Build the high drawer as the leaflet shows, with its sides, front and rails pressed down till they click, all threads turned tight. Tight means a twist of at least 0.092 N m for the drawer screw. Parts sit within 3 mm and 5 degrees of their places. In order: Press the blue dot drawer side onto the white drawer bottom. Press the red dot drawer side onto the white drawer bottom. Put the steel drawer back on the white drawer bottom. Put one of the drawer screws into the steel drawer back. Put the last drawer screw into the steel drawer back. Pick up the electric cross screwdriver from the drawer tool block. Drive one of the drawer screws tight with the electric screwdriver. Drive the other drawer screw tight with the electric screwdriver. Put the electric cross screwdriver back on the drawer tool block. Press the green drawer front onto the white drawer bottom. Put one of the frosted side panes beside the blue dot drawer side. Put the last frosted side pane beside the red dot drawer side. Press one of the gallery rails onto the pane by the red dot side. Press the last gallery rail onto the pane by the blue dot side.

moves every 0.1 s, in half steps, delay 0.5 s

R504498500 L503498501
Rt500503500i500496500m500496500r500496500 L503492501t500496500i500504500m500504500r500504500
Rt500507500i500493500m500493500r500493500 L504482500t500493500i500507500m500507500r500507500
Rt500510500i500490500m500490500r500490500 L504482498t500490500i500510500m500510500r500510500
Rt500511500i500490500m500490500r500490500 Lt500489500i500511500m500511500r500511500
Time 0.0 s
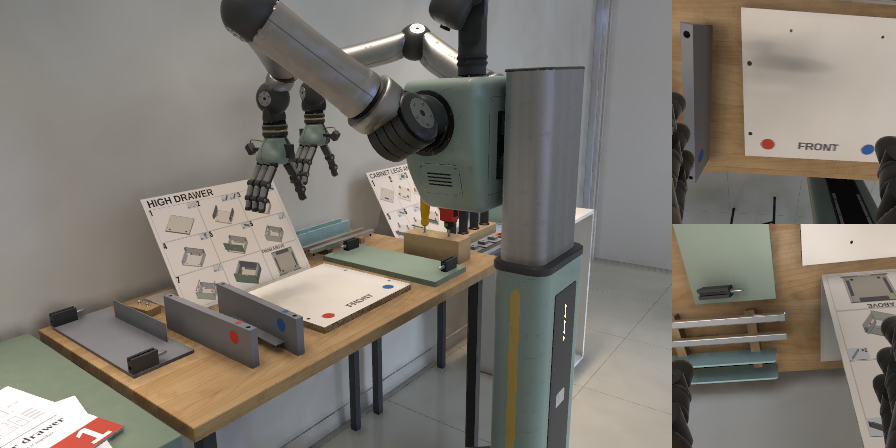C513 R485558659500600500433500426126t500425645i523574647m500574647r477574647e559467668 L467559579500600499567500574126t500576645i523426647m500426647r477426647e468462508

Rt500509500i500489500m500489500r500489500 Lt500490500i500511500m500511500r500511500
Rt500508500i500489500m500489500r500489500 L503498501t500492500i500511500m500511500r500511500
Rt500506499i500489499m500489499r500489499 Lt500494500i500511500m500511500r500511500
Rt500506499i500489499m500489499r500489499 Lt500495500i500511500m500511500r500511500
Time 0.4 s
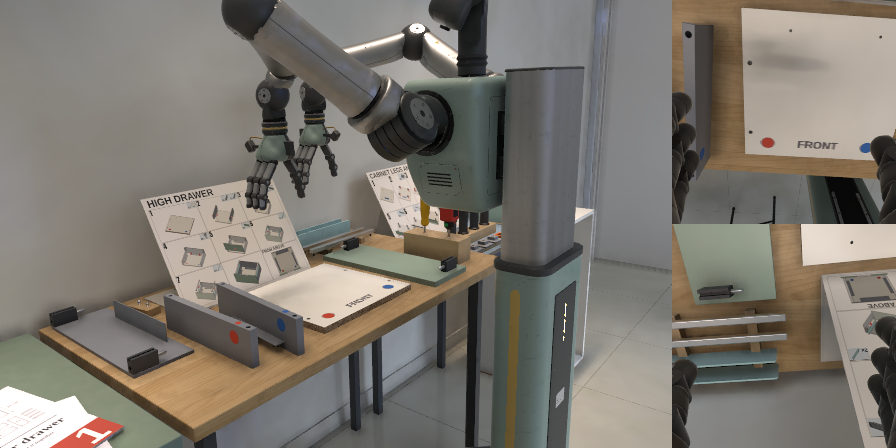C513 R486558659500600500433500426119t500431646i523567647m500567647r477567647e559467668 L467557579501600499567500574119t500569645i523433647m500433647r477433647e469461507

Rt500506500i500489500m500489500r500489500 L504498500t500494500i500511500m500511500r500511500
R506498499t500508499i500489500m500489500r500489500 L506496499t500492499i500511500m500511500r500511500
Rt500509499i500488500m500488500r500488500 Lt500491499i500511500m500511500r500511500
Rt500510500i500488500m500488500r500488500 Lt500490500i500512500m500512500r500512500
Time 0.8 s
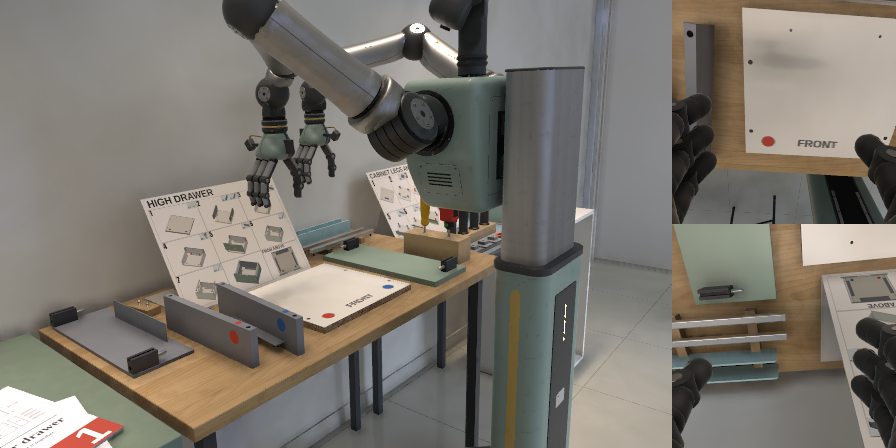C513 R486558659500600500433500426096t500440646i523554647m500554647r477554647e559467668 L467557579501600499567500574096t500559646i523446647m500446647r477446647e469461507

Rt500510500i500488500m500488500r500488500 Lt500490500i500512500m500512500r500512500
Rt500510500i500489500m500489500r500489500 Lt500490500i500512500m500512500r500512500
Rt500510500i500495500m500495500r500495500 Lt500490500i500505500m500505500r500505500
Rt500510500i500495500m500495500r500495500 Lt500490500i500505500m500505500r500505500
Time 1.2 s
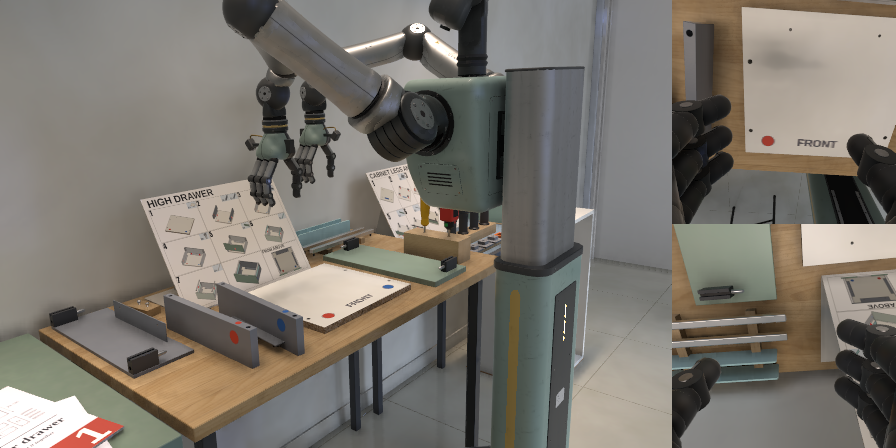C513 R486558659500600500433500426076t500448645i523541646m500541646r477541646e560467668 L467557579501600499567500574076t500552645i523459647m500459647r477459647e469461507

Rt500511500 Lt500490500
Rt500512500 Lt500489500
R504494500t500507499i500496499m500496499r500496499 L503494501t500496499i500504499m500504499r500504499
R503484501t500501500i500499500m500499500r500499500e497488499 L503486501t500488497i500507498m500507498r500507498e498488505
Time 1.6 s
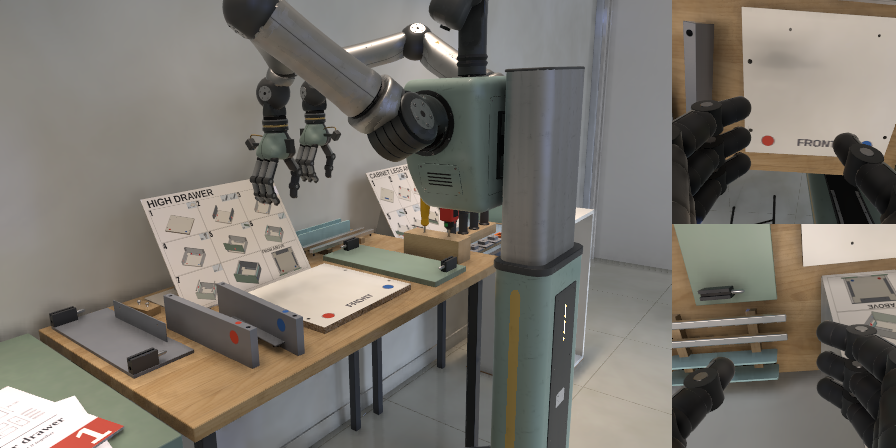C513 R486558659500600500433500426053t500458645i523529647m500529647r477529647e560467668 L467557579501600499567500574053t500542645i523471647m500471647r477471647e469461507

R503472501t500501500e497474499 L504472500t500498500i500501500m500501500r500501500e498472505
R504460498t500504499i500499500m500499500r500499500e496464500 L504460500t500497500i500500501m500500501r500500501e498462505
R504450498t500513497i500494499m500494499r500494499e497458497 L504450500i500496501m500496501r500496501e502456504
R504448500t500501500i500501500m500501500r500501500e498456496 L504446498e502456504
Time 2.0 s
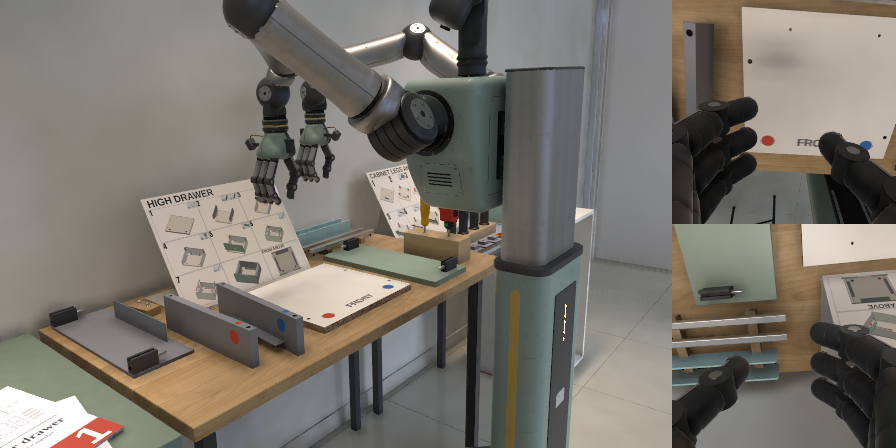C513 R486557659500600500433500426039t500469645i523526646m500526646r477526646e560467668 L467556579501600499567500574040t500532645i523474647m500474647r477474647e469461507

R504452500t500500501e498458496 L502450499e502456504
R503454501e497460499 L503454501e500456504
R503458501t500498501e496462500 L504458500e498458505
R503460501e496462500 L504458500e498460505
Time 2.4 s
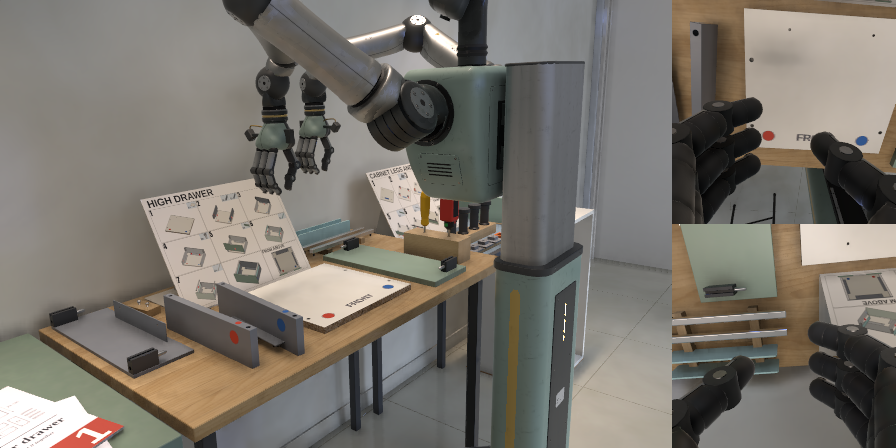C513 R486549659500600500433500426034t500473644i523524646m500524646r477524646e560459668 L467548579501600500567500574035t500528645i523476647m500476647r477476647e470453507

R504458500e497460499 L503458501e498460505
R504458500e497462499 L504458500e498460505
R504458500e496462500 L504458498e498460505
R504460498e496462500 L504460498e498458505
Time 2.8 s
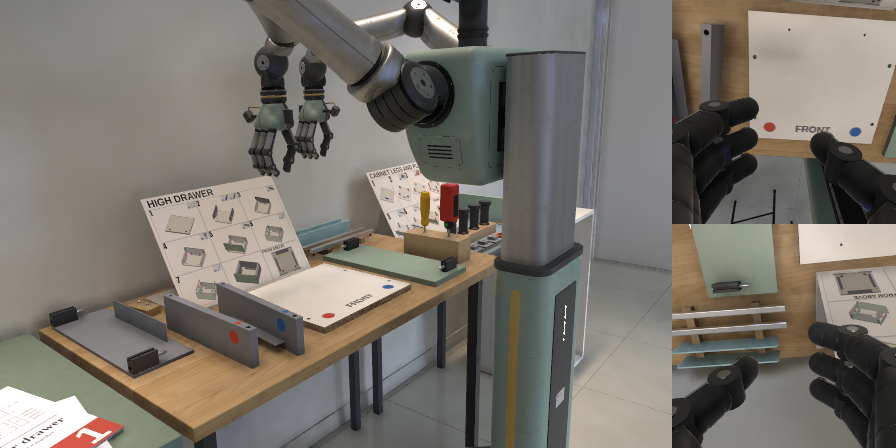C513 R486539659500600500433500426036t500473645i523526646m500526646r477526646e560450667 L467538579501600499567500574036t500528645i523474647m500474647r477474647e470444507

R504456498e497460497 L503456501e498458505
R503456501e497460497 L503456501e498458505
R503462501e496462500 L504462500e496460506
R504474500e495470502 L504474500e493466508
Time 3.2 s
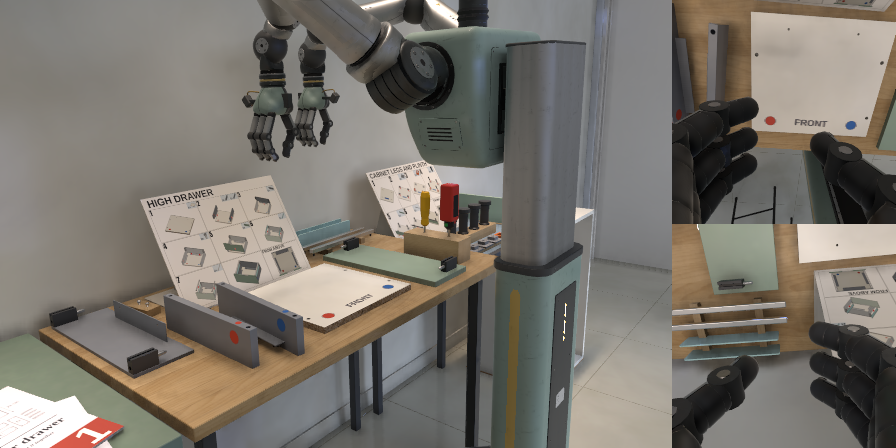C513 R486530659500600500433500426036t500473645i523526646m500526646r477526646e560441668 L467529579501600499567500574037t500528645i523474647m500474647r477474647e470435507

R504486500 L503486501e494482507
L503494501
hold
hold
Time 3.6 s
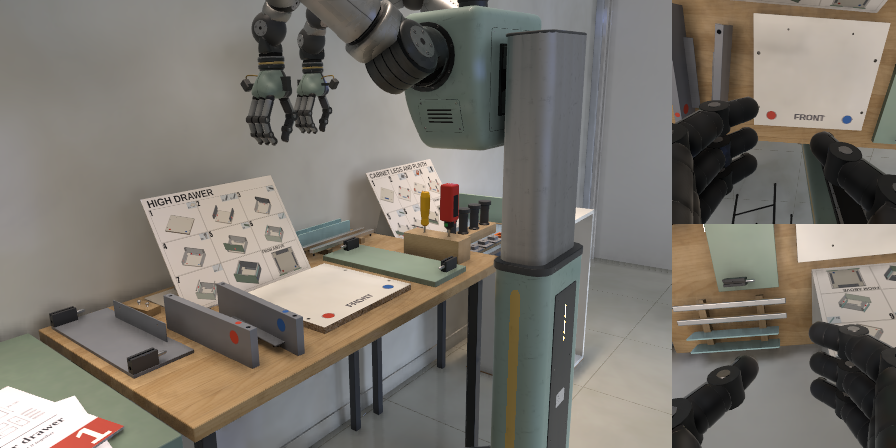C513 R486521659500600500433500426036t500473645i523526646m500526646r477526646e560432668 L467521579501600499567500574037t500528645i523474647m500474647r477474647e470426507

hold
hold
L502496499
L498496496
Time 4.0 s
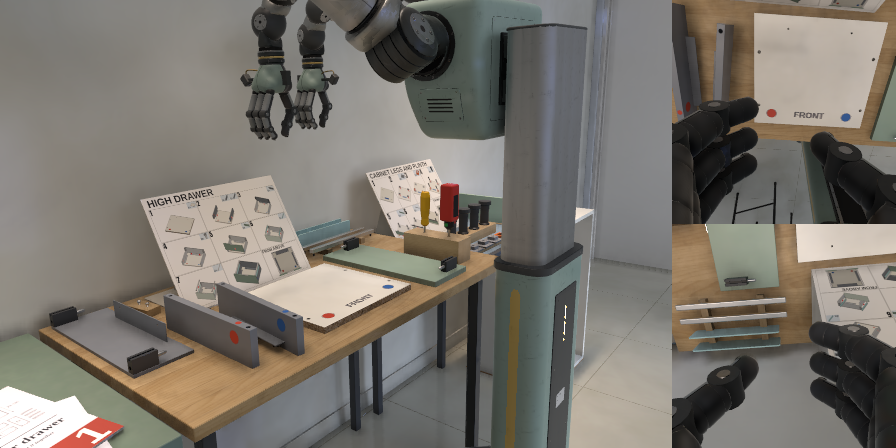C513 R486520659500600500433500426036t500473645i523526646m500526646r477526646e560430668 L467519579501600499567500574037t500528645i523474647m500474647r477474647e469424508

L494498492501498502500
L488498488502496504500
L482496484502494504500e507496490
L477496479502492504500e511492486
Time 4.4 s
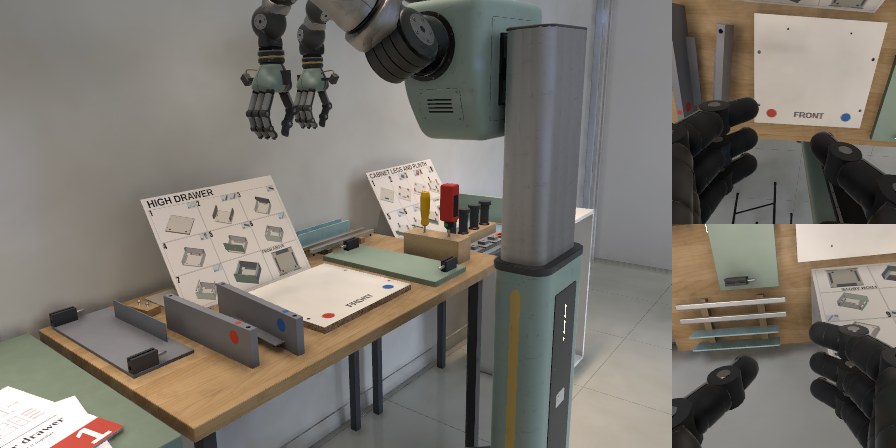C513 R486520659500600500433500426036t500473645i523526646m500526646r477526646e560430668 L467519579501600499567500574037t500528645i523474647m500474647r477474647e469424507

L475496474502492505500e512496479
L470498468502490505500e513500475
L466498463502490505500e513502470
L463500457503490507500e515504469
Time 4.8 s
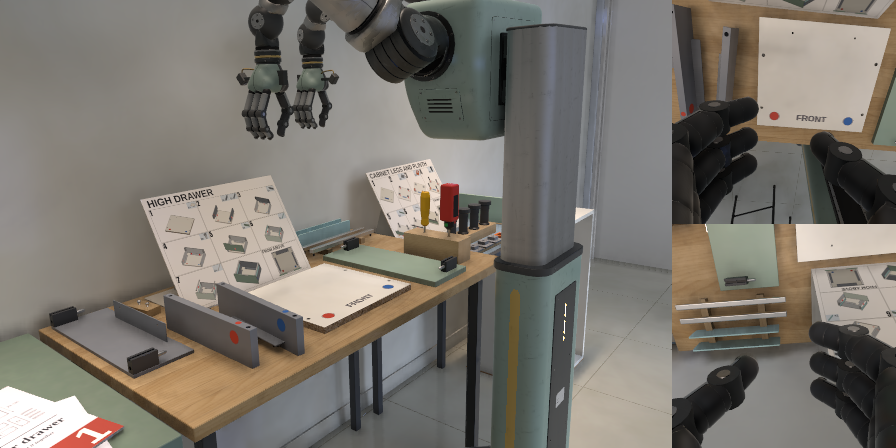C513 R486520659500600500433500426036t500473645i523526646m500526646r477526646e560429668 L463519576499600500565500576037t500528645i523474647m500474647r477474647e470424504

L461502454503488507500e515506465
L462502449503486507500e516510462
L462506445503486507500e517512459
L467510442504486505500e516516458
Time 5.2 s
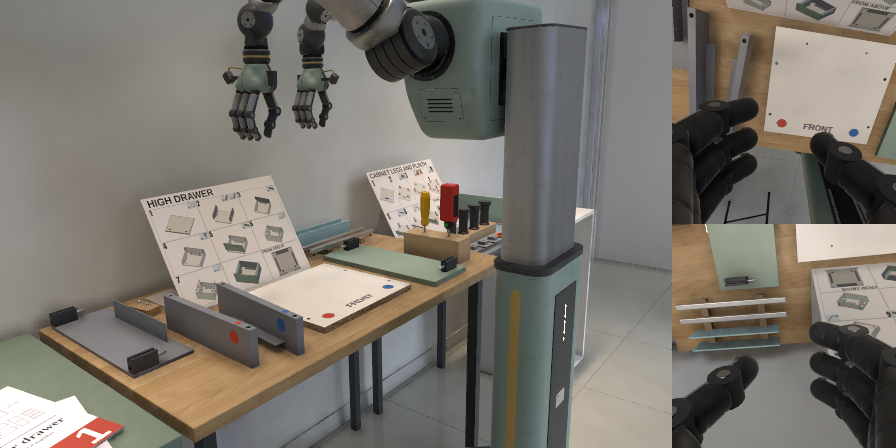C513 R486520659500600500433500426036t500473645i523526646m500526646r477526646e560429668 L456519570496600502559501581037t500528645i523474647m500474647r477474647e473424497

L468514440504486505500e517520455
L472520438504488505500e518524457
L477526440503488503500e516528458
L482532440504488500500e515534456
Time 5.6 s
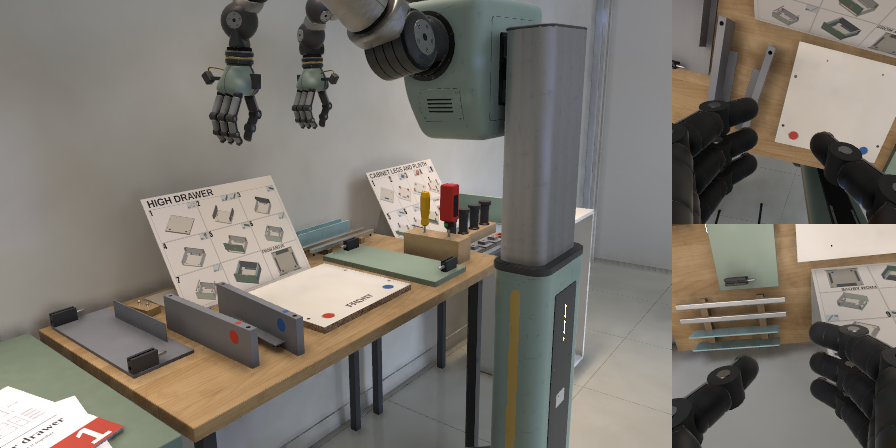C513 R486520659500600500433500426036t500473645i523526646m500526646r477526646e560430668 L447520559491599505551501586037t500528645i523474647m500474647r477474647e477426488

L488538444504488500500
L492542449504490500500
L498550452504494498500e506550464
L504554461504496498500e502556466
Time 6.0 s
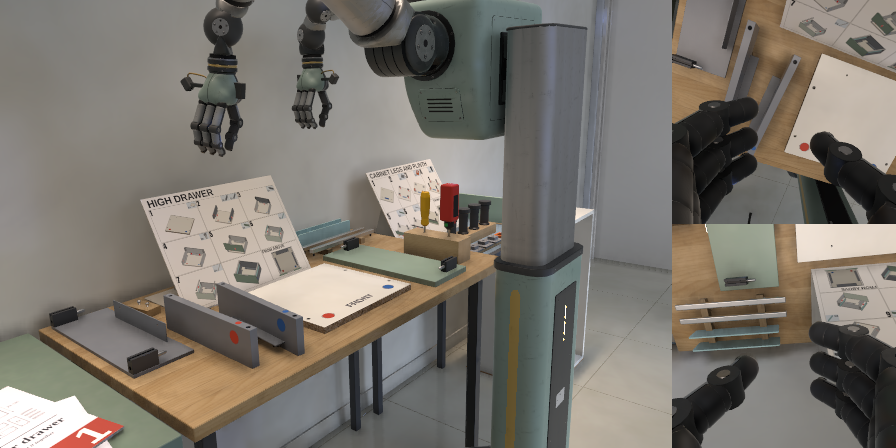C513 R486520659500600500433500426036t500473645i523526646m500526646r477526646e560429668 L440525546488599507543498591037t500528645i523474647m500474647r477474647e481432476

L507560468503496497500e499558470
L513562475503498497500e498558477
L517564484503502497500e497558479
L523566492502504495500e490562487
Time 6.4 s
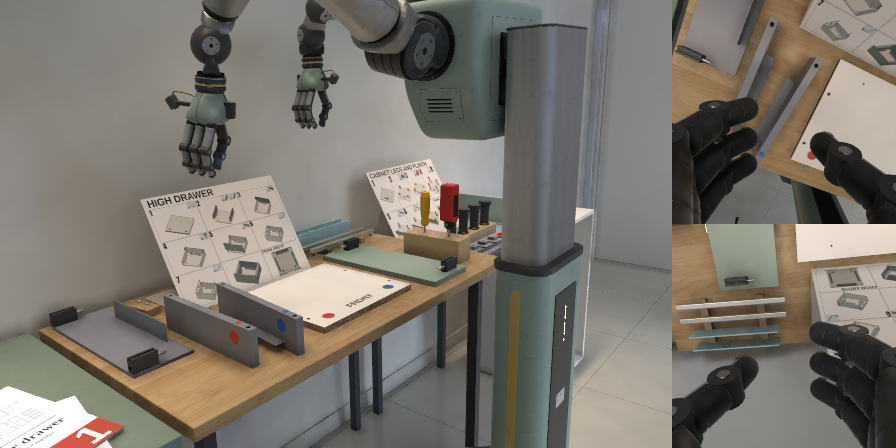C513 R486520659500600500433500426036t500473645i523526646m500526646r477526646e560429668 L437535535489599511536494593037t500528645i523474647m500474647r477474647e484442467

L524564500502506495500e485560496
L527564505500508496500e485558496
L526562508500510496500e482554504
L527560512498512496500e482552504
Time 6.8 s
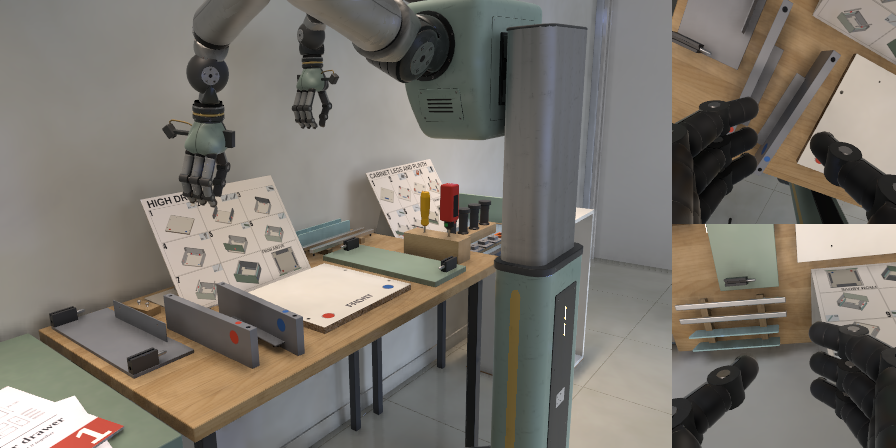C513 R486520659500600500433500426036t500473645i523526646m500526646r477526646e560430668 L439549529492599514535490593037t500528645i523474647m500474647r477474647e485454461

L526554514498514496500e481546506
L527548516498514496500e479540512
L527546516497516499500e476536515
L524542515496516500500e475530518
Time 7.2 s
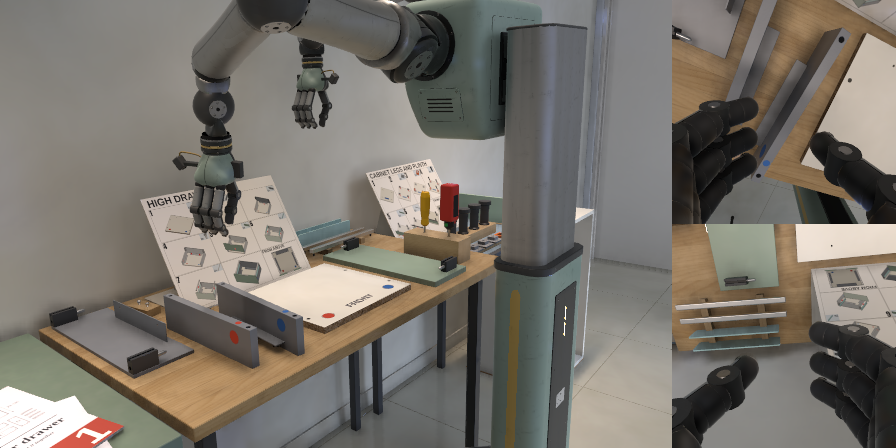C513 R486520659500600500433500426036t500473645i523526646m500526646r477526646e560429668 L445563530497599515540488591037t500528645i523474647m500474647r477474647e482466460

L522538514496516500500e474526521
L520536511494516501500e477524522
L517530508494516501500
L514526507494516501500
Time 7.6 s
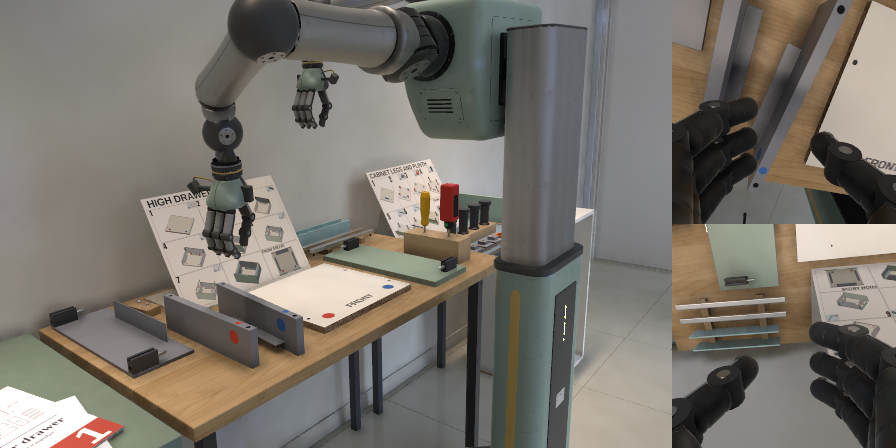C513 R486520659500600500433500426036t500473645i523526646m500526646r477526646e560430668 L450575533501599513550488586037t500528645i523474647m500474647r477474647e478474462

L513522505495514502500
L512518503495514502500
L510514502495514502500e485508516
L507512501495512502500e483506516
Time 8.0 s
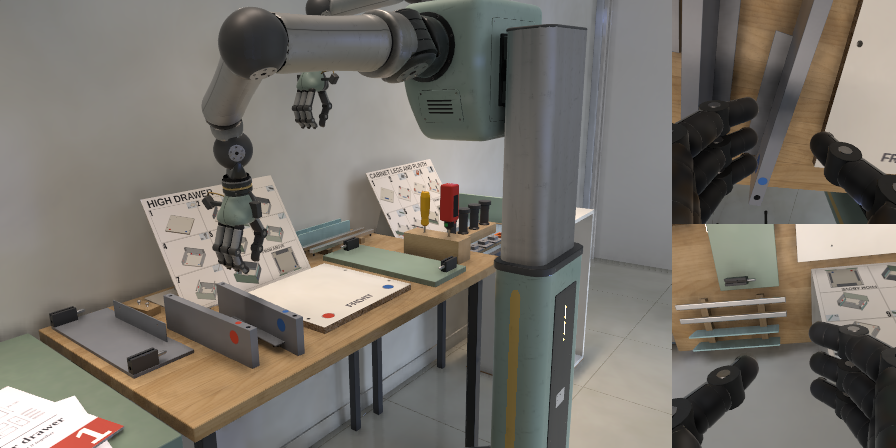C513 R486520659500600500433500426036t500473645i523526646m500526646r477526646e560430668 L454583536502600509560492579037t500528645i523474647m500474647r477474647e474479466

Re497500497 L504510500495510502500e484498518
L504508498496508502500e485500516
L501504497496508502500e488496512
L503504497496506502500
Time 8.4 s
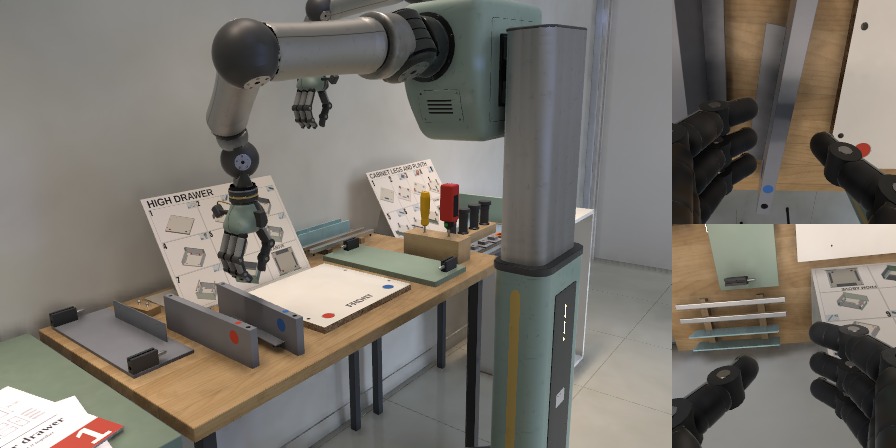C513 R486520659500600500433500426036t500473645i523526646m500526646r477526646e560429668 L455588536502600504569496573037t500528645i523474647m500474647r477474647e471482470

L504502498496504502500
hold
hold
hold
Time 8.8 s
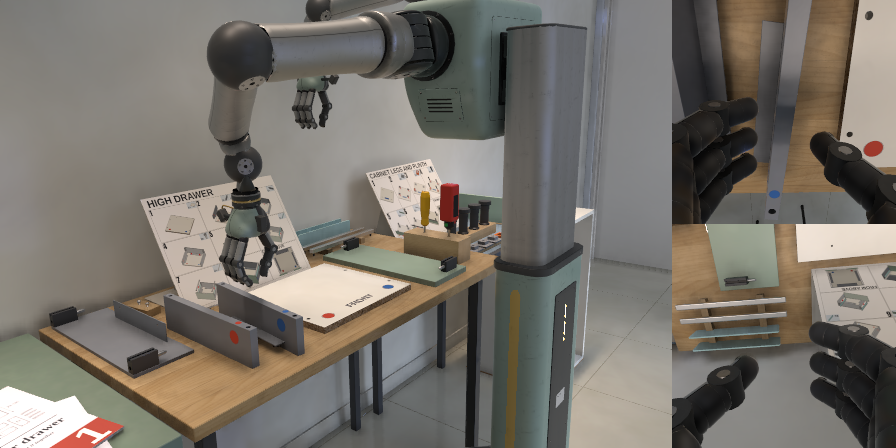C513 R486520659500600500433500426036t500473645i523526646m500526646r477526646e560429668 L456590536501600501573498568037t500528645i523474647m500474647r477474647e469482472

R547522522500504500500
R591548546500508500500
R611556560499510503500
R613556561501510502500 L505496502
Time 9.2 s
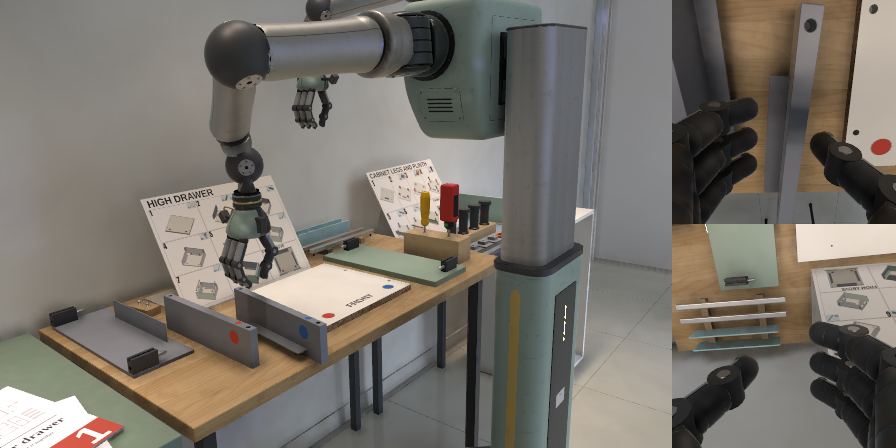C513 R486520659500600500433500426036t500473645i523526646m500526646r477526646e560429668 L456590536500600500574500567037t500528645i523474647m500474647r477474647e468482473

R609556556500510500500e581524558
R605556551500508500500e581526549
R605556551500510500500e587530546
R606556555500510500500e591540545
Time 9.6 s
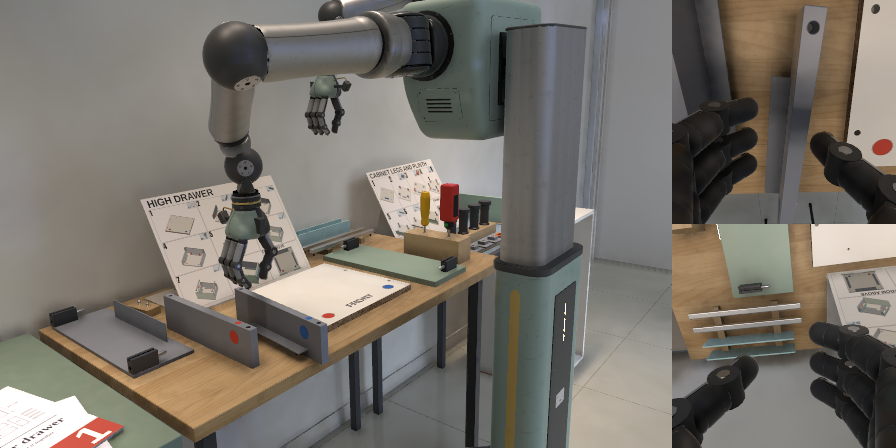C513 R501528667500600500430500429036t500473645i523526646m500526646r477526646e572433681 L456590536500600500574500567037t500528645i523474647m500474647r477474647e468482473

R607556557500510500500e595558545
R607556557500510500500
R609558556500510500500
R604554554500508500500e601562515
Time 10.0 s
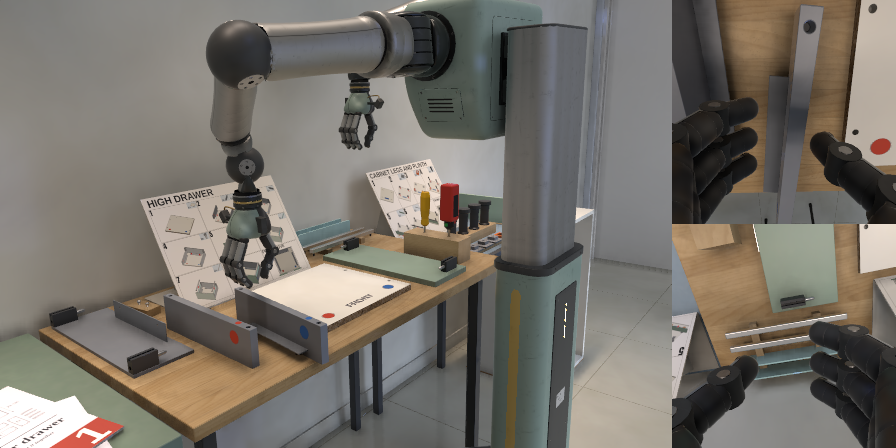C513 R524541679499600500424500434036t500473645i523526646m500526646r477526646e592439693 L456590535500600500574500567037t500528645i523474647m500474647r477474647e468482473

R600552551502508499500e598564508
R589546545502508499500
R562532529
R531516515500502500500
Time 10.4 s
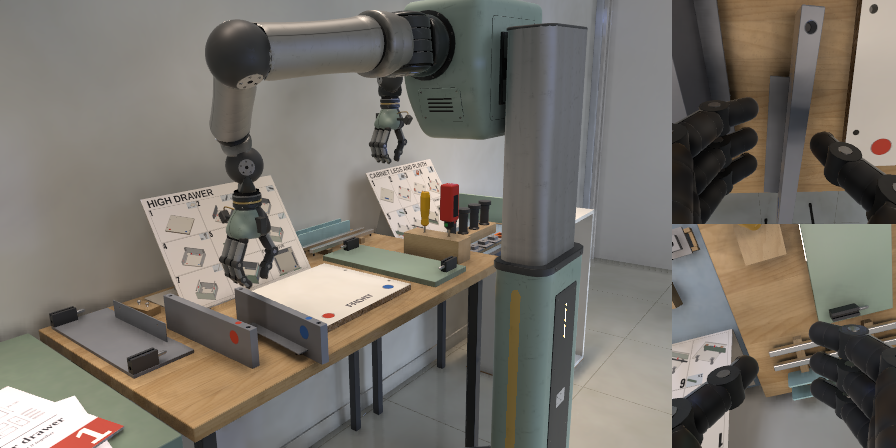C513 R547553691499600500420499440036t500473645i523526646m500526646r477526646e614450700 L456590536500600500574500567037t500528645i523474647m500474647r477474647e468481473

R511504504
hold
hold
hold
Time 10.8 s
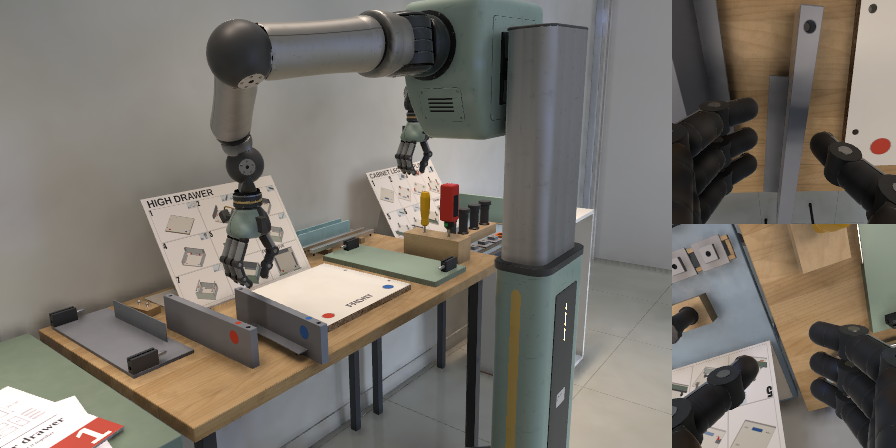C513 R565563700499600500417499444036t500473645i523526646m500526646r477526646e633462701 L456590536500600500574500567037t500528645i523474647m500474647r477474647e468481473

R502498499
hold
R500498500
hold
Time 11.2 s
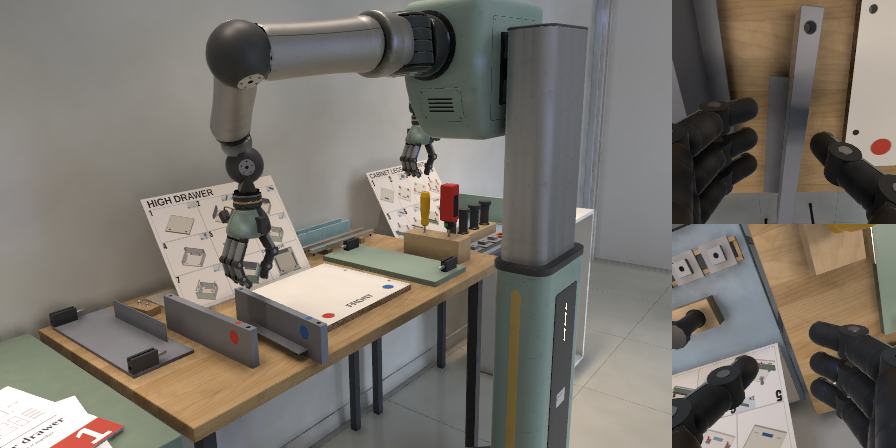C513 R566564701499600500417499445036t500473645i523526646m500526646r477526646e634462700 L456590536500600500574500567037t500528645i523474647m500474647r477474647e468481473

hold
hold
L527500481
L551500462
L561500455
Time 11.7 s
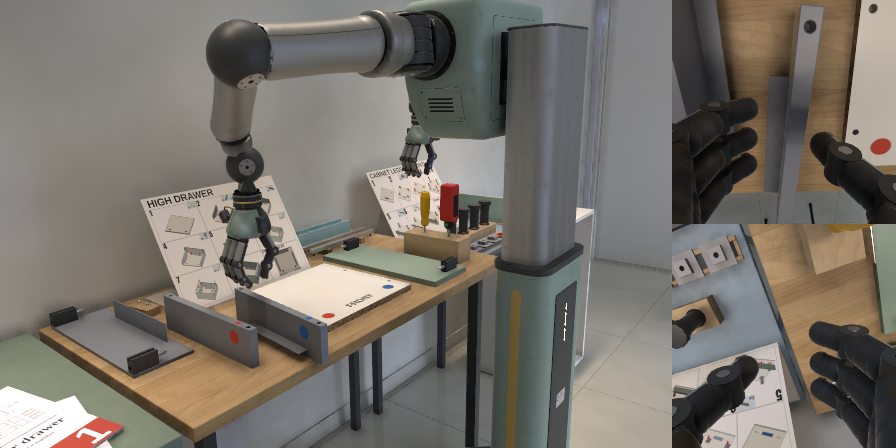C513 R566564701499600500417499445036t500473645i523526646m500526646r477526646e634462700 L456590536500600500574500567037t500528645i523474647m500474647r477474647e468481473

L554500460
L534500474
L517500488
R498500501 L507500497
hold
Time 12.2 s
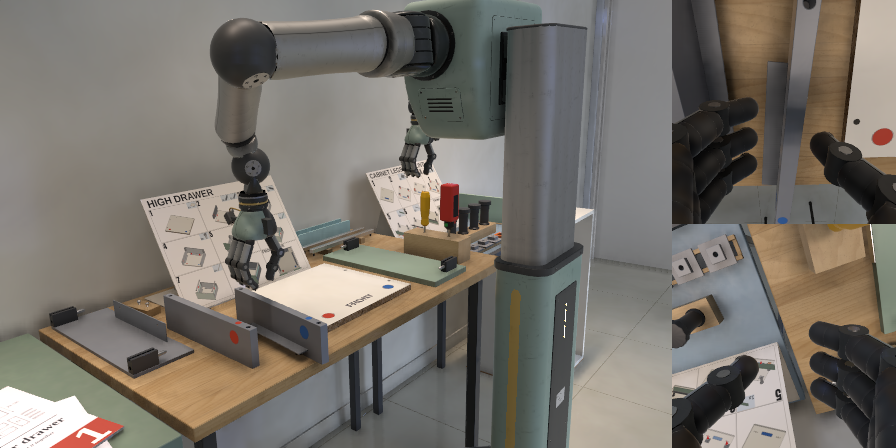C513 R566564701499600500417499444036t500473645i523526646m500526646r477526646e634462700 L462590531500600500574500567037t500528645i523474647m500474647r477474647e474481466

L501498497501500502500
hold
hold
hold
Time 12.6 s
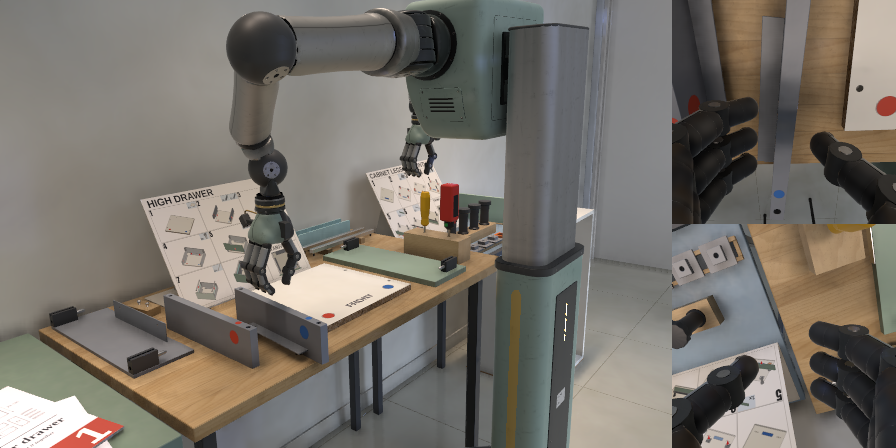C513 R566564701499600500417499445036t500473645i523526646m500526646r477526646e634462700 L469591526500600500574500567037t500528645i523474647m500474647r477474647e477480463

hold
L500500500
L500500500
hold
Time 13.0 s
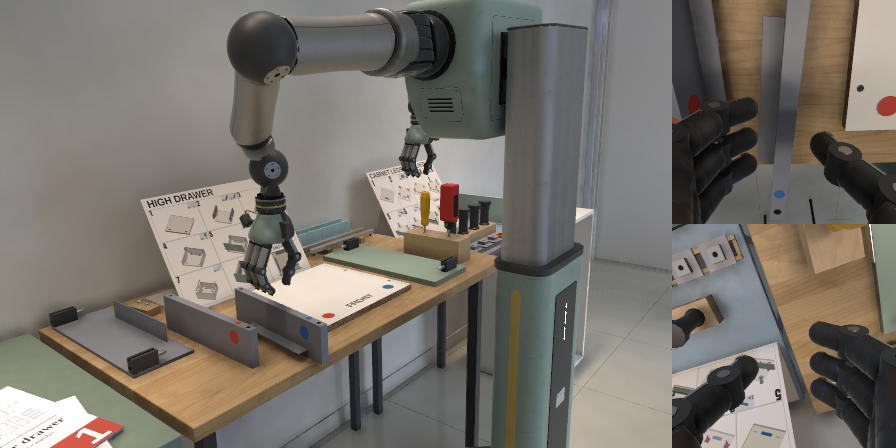C513 R566564701499600500417499445036t500473645i523526646m500526646r477526646e634462700 L469591526499600500574500567037t500528645i523474647m500474647r477474647e478480463

hold
L503528497500502500500
L506554495499502498500
L507556497
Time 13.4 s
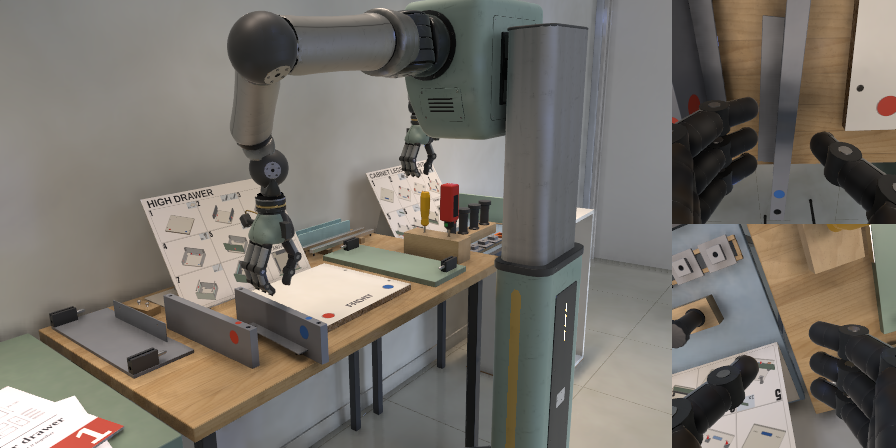C513 R566564701499600500417499445036t500473645i523526646m500526646r477526646e634462700 L469591526500600500574500567037t500528645i523474647m500474647r477474647e478480463

L504546498
L502542499
L502536499
L502520499
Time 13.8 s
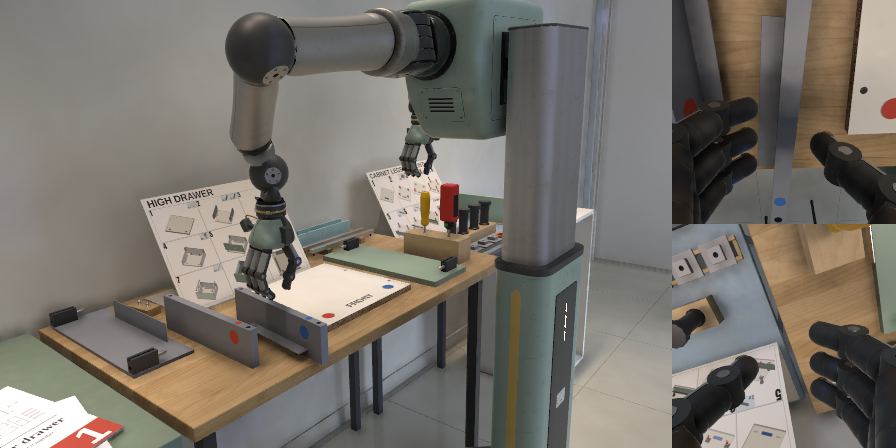C513 R566564701499600500417499445036t500473645i523526646m500526646r477526646e634462700 L469597525500600500575500566037t500528645i523474647m500474647r477474647e475481465

hold
hold
hold
hold
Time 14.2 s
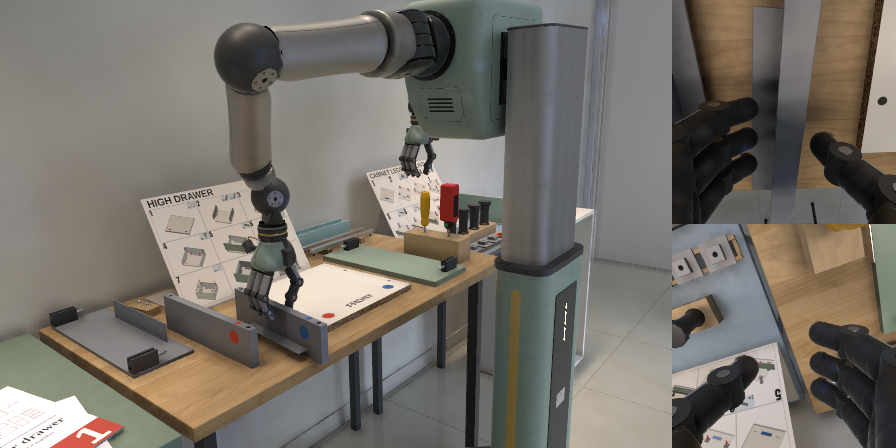C513 R566564701499600500417499445036t500473645i523526646m500526646r477526646e634462700 L469606525501600500575500566037t500528645i523474647m500474647r477474647e471484470

Lt500497500i500504500m500504500r500504500
Lt500496500i500505500m500505500r500505500
Lt500496500i500505500m500505500r500505500
Lt500496500i500505500m500505500r500505500
Lt500496500i500505500m500505500r500505500
Lt500496500i500505500m500505500r500505500
Lt500496501i500505500m500505500r500505500
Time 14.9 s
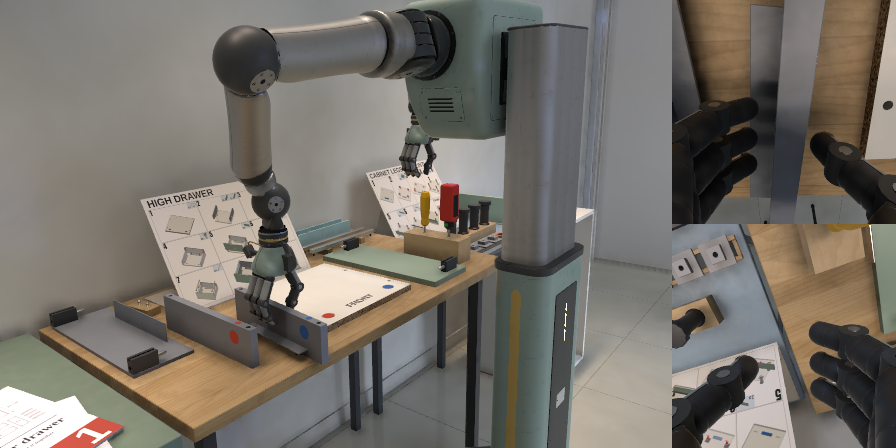C513 R566564701499600500417499445036t500473645i523526646m500526646r477526646e634462700 L469607525501600500575500566034t500527645i523475647m500475647r477475647e471484470

Lt500496501i500505500m500505500r500505500
Lt500496500i500505500m500505500r500505500
Lt500499500i500505500m500505500r500505500
L501500497i500506500m500506500r500506500
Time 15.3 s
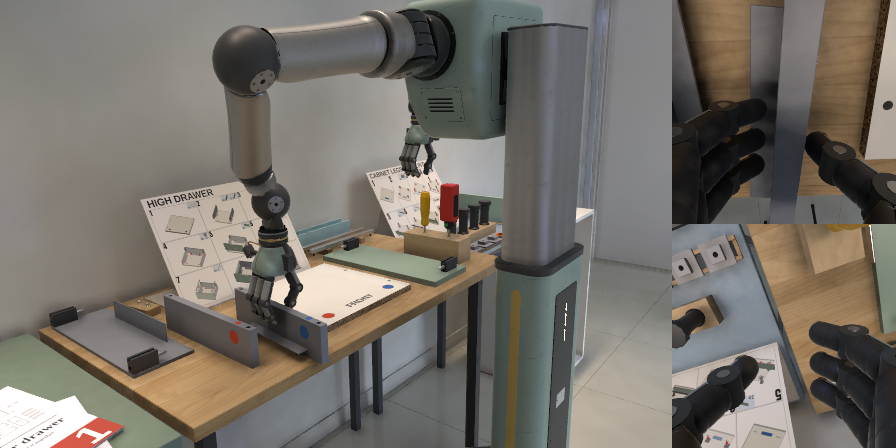C513 R566564701499600500417499445036t500473645i523526646m500526646r477526646e634462700 L469607525500600500575500566024t500523645i523481647m500481647r477481647e471484470

Lt500493498i500503499m500503499r500503499
Lt500482493i500507497m500507497r500507497
Lt500472486i500511494m500511494r500511494
Lt500471485i500513494m500513494r500513494
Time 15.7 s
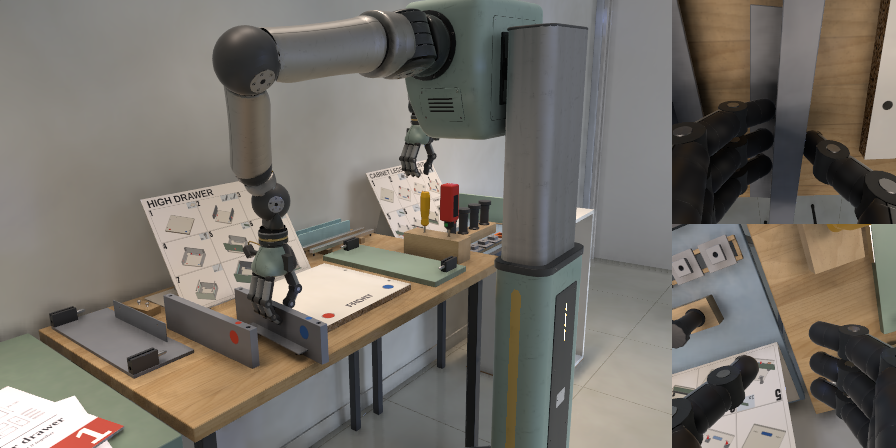C513 R566564701499600500417499445036t500473645i523526646m500526646r477526646e634462700 L469607525501600500575500566016t500519645i523486647m500486647r477486647e471484470

Lt500472485i500515493m500515493r500515493
Lt500473486
hold
hold
